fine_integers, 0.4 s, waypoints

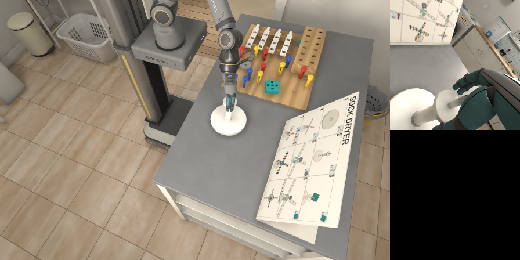R 453 -266 992, 0 0 -100, 31 -95 0, 66, tips 12 0 104, 18 79 105, 4 79 105. Base. Camera 595 -787 1717, -26 43 -87, 91 40 -7
45274,-26588,99163,31000,4870,2,6623,1237,-16,10402,1780,7878,10529,375,7857,10523,0,0,0

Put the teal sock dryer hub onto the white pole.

47297,-25397,106760,30667,6595,19,7101,1243,-249,10398,1725,8074,10523,376,8092,10517,-1,-6,-2
